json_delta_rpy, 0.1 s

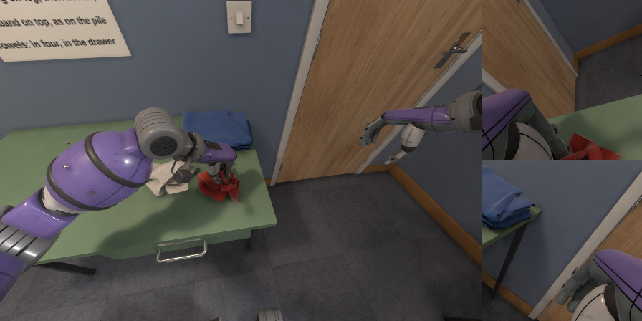R 405 -378 968, -1 7 -100, 99 10 0, 51, tips 15 14 124, 21 80 126, 4 80 126, -13 80 121. L 452 -6 870, 0 0 -100, -43 90 0, 5, tips 15 -30 126, 23 -49 125, 4 -52 126, -13 -48 122. Base. Head -9 49. Camera 182 -12 1244, 65 -10 -75, -15 -99 0

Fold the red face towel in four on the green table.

{"left": {"position": {"x": 1.9, "y": 0.2, "z": 8.3}, "rotation": {"roll": 0.0, "pitch": 0.0, "yaw": 1.1}, "grip": 0.00}}
